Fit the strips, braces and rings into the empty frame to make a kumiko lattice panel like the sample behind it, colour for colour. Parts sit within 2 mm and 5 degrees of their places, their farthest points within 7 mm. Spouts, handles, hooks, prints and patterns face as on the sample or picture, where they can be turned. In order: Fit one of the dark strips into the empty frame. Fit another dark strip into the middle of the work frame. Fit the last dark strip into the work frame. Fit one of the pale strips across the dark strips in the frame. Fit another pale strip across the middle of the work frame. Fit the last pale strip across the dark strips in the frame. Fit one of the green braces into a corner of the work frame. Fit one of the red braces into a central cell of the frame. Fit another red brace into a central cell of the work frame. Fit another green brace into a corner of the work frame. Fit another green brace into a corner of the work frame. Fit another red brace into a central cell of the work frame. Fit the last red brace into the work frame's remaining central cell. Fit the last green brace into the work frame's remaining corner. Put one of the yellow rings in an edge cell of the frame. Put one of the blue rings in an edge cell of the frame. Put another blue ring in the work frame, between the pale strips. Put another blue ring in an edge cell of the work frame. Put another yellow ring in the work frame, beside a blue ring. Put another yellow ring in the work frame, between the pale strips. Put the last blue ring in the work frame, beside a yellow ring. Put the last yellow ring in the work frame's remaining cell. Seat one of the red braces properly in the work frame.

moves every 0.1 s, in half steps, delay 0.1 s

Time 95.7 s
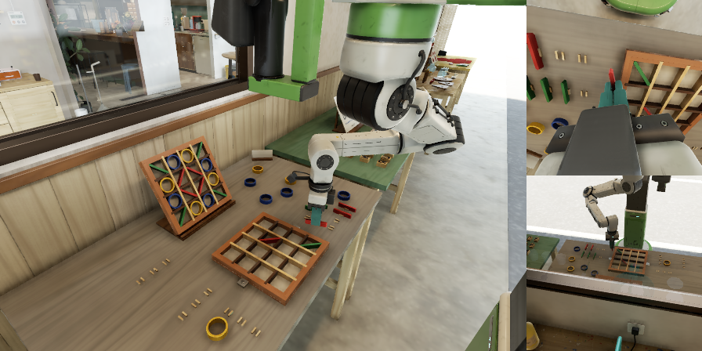C531 R542648426504600500475501403006e621579441

R423500433499472499500e391576551
R423500433499470499500e371560563
R423502433500470497500e360556554
R426508435500472497500e350542550
R432514438497472497500e347522548
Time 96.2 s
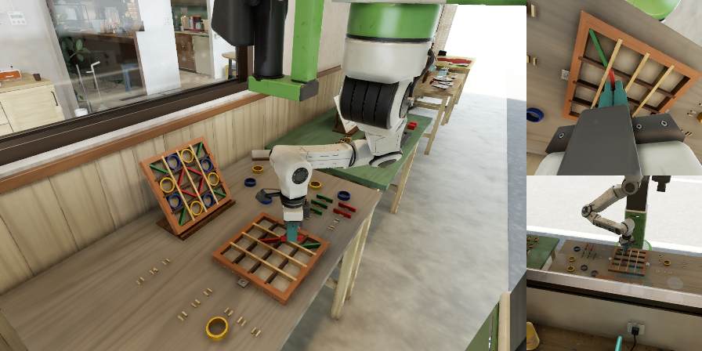C531 R523648410505600501499501400006e594593453

R446520452499476499500e372504539
R464522468499482499500e410496525
R481518485500490500500e455496512
R493514496e487498505
hold
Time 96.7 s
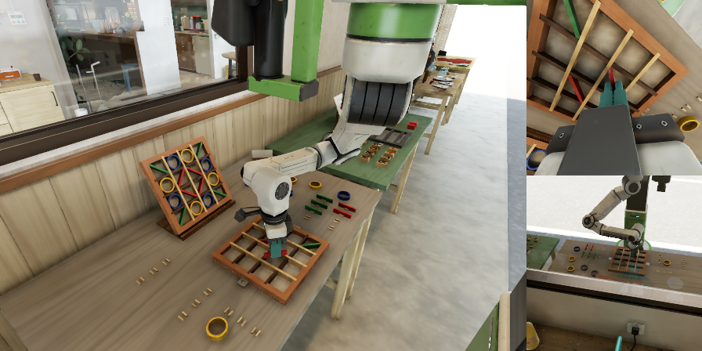C531 R513653401507600502516500401006e565596461

R501502501
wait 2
R500500500
R500504500
R500508500
R497510500
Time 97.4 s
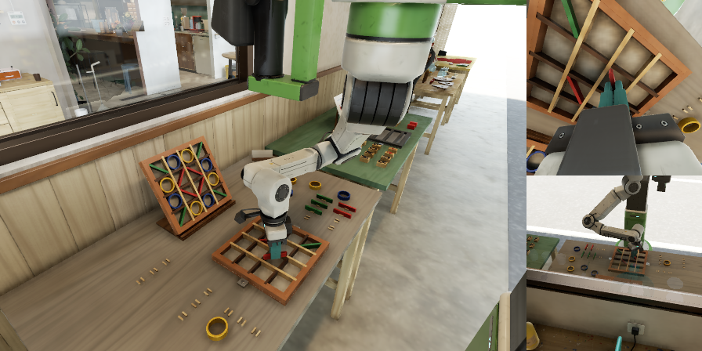C531 R513655401507600502516501401006e565596461

R494510500499500501500
R497508500499500504500
R500508500499500507500
R501510499499500510500
R503512500497500509500
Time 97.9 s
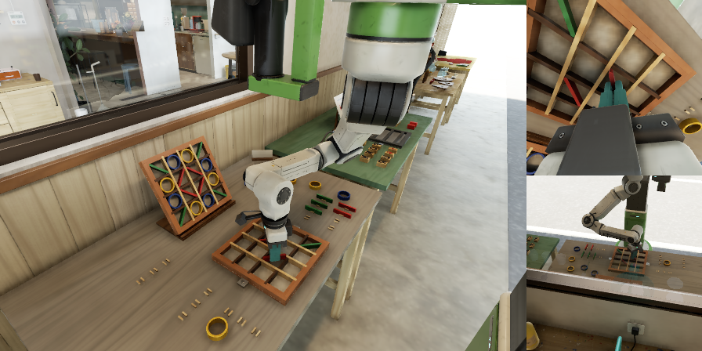C531 R513657401502600501516500401006e568595461

R501512501
R500512500
R500512500501500501500
R500512500
hold
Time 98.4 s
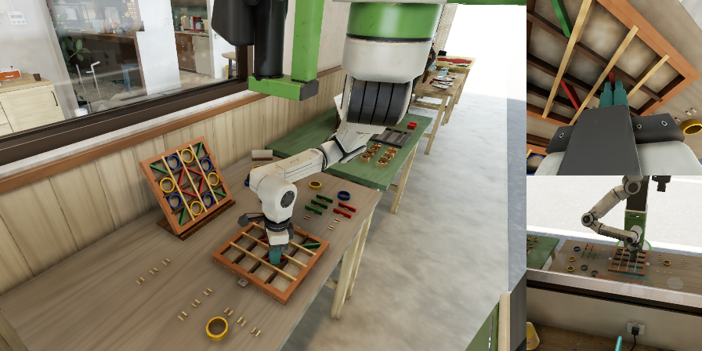C531 R513659401500600500515500401006e569594461

hold
R501504501500500500510
R501502501
R501500501
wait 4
R500496500
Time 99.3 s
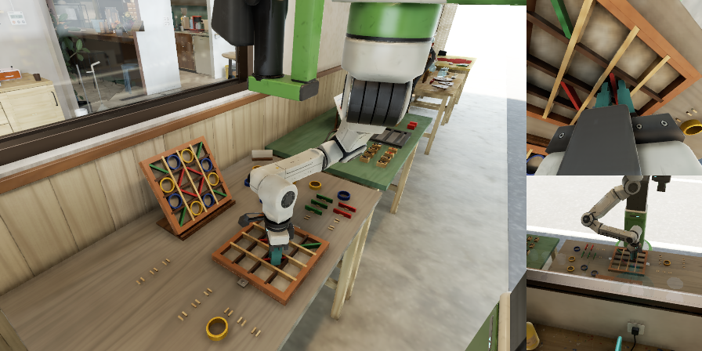C531 R513659401500600500515500401016e570594461

R500480500e501502499
R501464501500502500504
R512460517500508500500
R524466539500516500500
R537474560500524500500e580452512
